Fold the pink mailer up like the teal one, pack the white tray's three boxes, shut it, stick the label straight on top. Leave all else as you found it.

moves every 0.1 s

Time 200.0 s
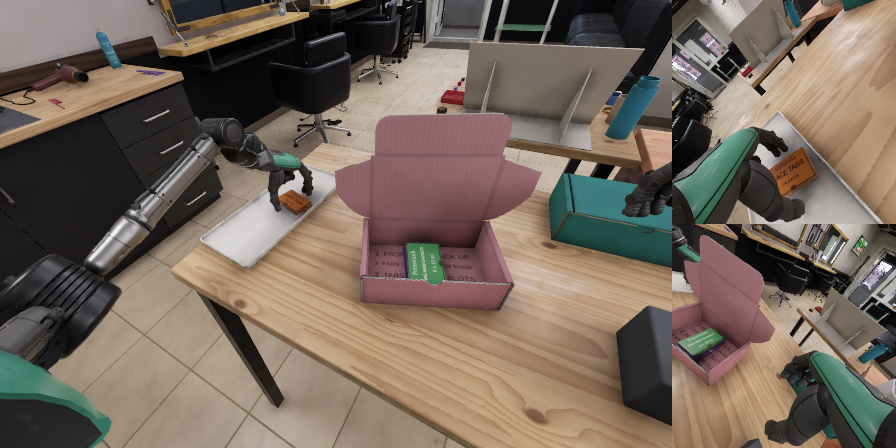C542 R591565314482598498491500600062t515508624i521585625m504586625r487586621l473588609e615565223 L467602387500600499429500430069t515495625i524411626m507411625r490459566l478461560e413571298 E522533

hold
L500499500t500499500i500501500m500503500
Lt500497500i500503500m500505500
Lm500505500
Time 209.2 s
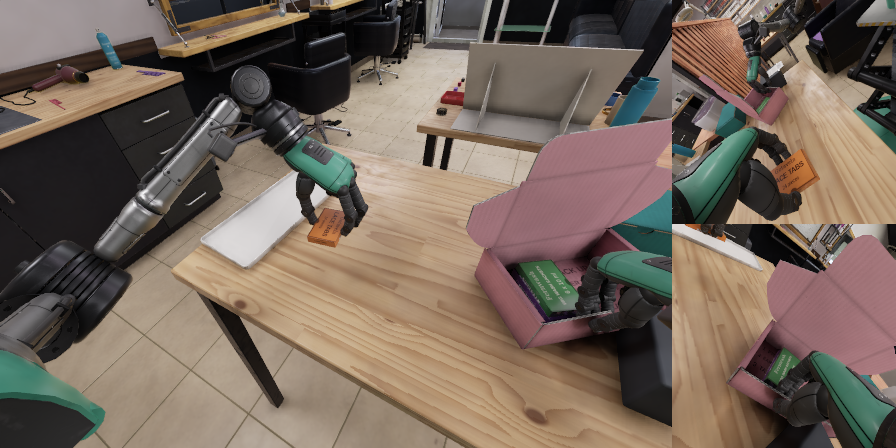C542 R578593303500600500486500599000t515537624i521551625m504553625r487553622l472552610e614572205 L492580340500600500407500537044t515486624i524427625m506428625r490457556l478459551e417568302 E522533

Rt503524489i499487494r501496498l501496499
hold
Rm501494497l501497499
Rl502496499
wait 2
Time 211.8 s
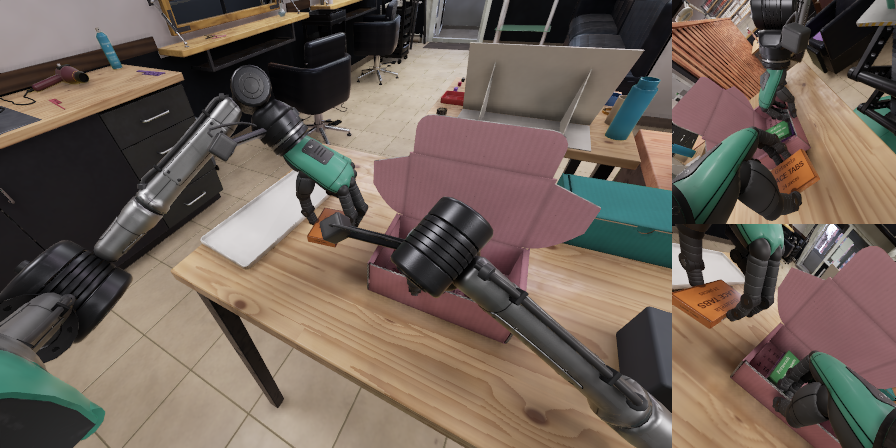C542 R524593317500600500536500593000t517539624i523552626m504550625r488549621l473549609e578584252 L492579340500600500407500537044t515486624i524427625m506428625r490457556l478459551e417568302 E522533

hold
hold
hold
R500500500500498500500
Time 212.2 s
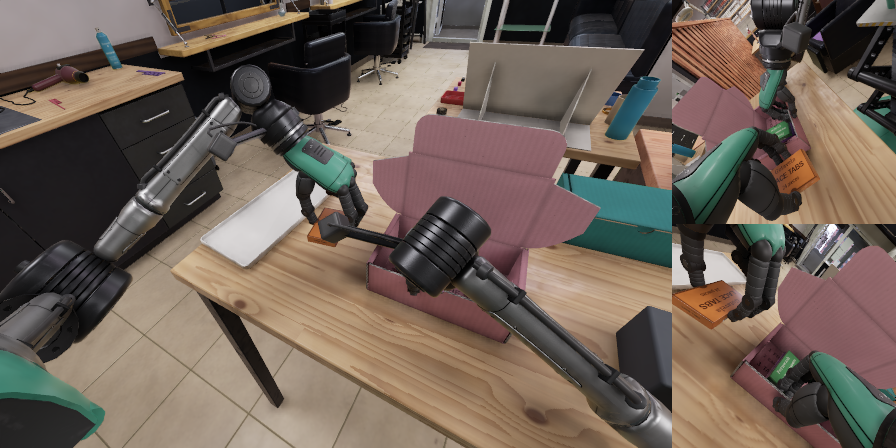C542 R524593317500600500536500593000t517539624i522552626m504550625r488549621l473549609e577584252 L492579340500600500407500537044t515486624i524427625m506428625r490457556l478459551e416568302 E522533

R501500501500495500500e509495500
R501500501500493500500e513492500
R501500501500493500500t500523490i497485494m500496498
R500500501500494500500e509495499
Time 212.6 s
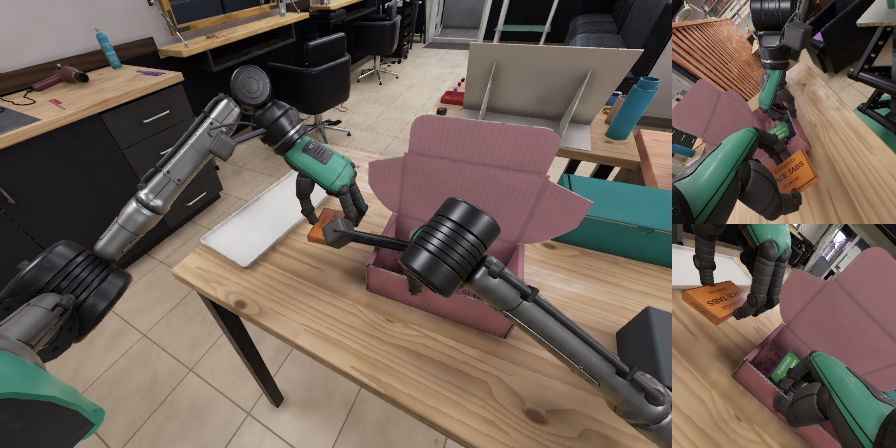C542 R524593318500600500528500596000t517539624i522552626m504551625r488549620l473549609e581582252 L492579340500600500407500537044t515486624i524427625m506428625r490457556l478459551e416568302 E522533

R500500501500496500500t499517493i498489495m500497498
R500500500t500506498i500496498m500499499r500499500
Rt501499500i501500500m501500500r500501500
Rt501499500i501501500m500501500r500502500l500502500
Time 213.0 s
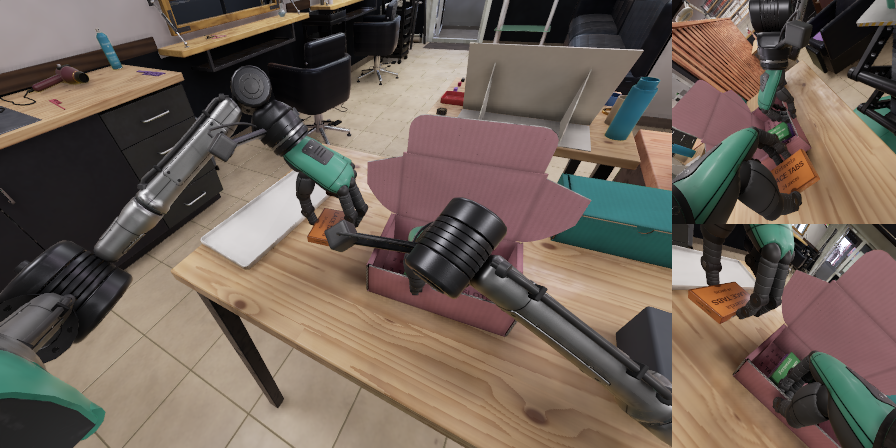C542 R524593318500600500525500597000t516538624i521553626m504551625r488549621l473549609e583581252 L492580340500600500407500537044t515486624i524427625m506428625r490457556l478459551e416568302 E522533

Rt500498500i501502500m500502500r500503500l500503500
Rt500498500i501502500m500503500r500503500l500503500
Rt500495500i501509500m500508500r500508500l499507500
Rt499494500m500509500r500509501l499512500
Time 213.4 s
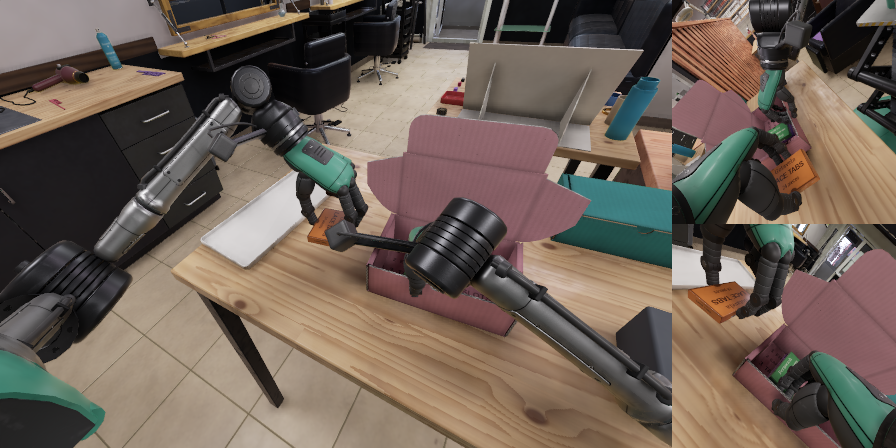C542 R524593318500600500525500597007t517534624i522557626m504555625r488554620l473553608e583582252 L492580340500600500407500537044t515486624i524427625m506428625r490457556l478459551e416568302 E522533

Rt499497500i499505499r500508501
Rm500503501r500505501l500507501
Rt499498501i499502500m500503501r500505500l500505501
R500498500t499498500i500503500m500503500r500504500l500504500
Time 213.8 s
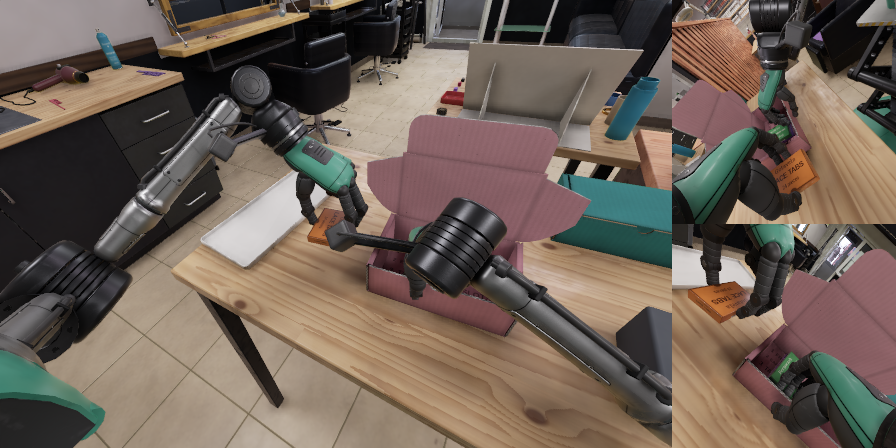C542 R524593318500600500525500597017t516531624i521562625m504562625r488563621l472565609e583582252 L492580340500600500407500537044t515486624i524427625m506428625r490457556l478459551e416568302 E522533

R500497500t499498500i500503500m500503500r500503500l500503500
R500495500t500496500i500504500m500504500r500504500l500504500
R500492500t500497500r500502500
R502484499500499501500t500493500i500507500m500507500r500507500l500507500
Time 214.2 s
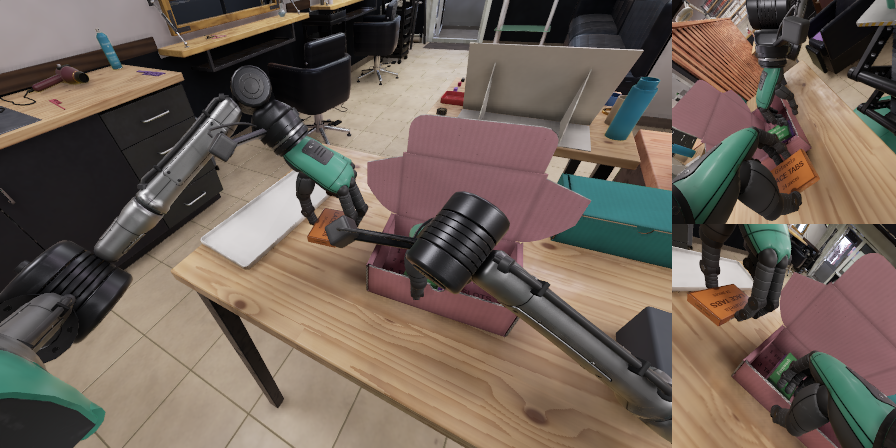C542 R524591318501600500525500597025t515527624i521567625m504567625r488567621l472569609e582581252 L492580340500600500407500537044t515486624i524427625m506428625r490457556l478459551e416568302 E522533

R506476497t500489500i500511500m500511500r500511500l500511500
R518472493500498502500t500484500i500515500m500515500r500515500l500515500
R531474488500496503500t500486500i500513500m500513500r500513500l501513500
R542480485501495504500
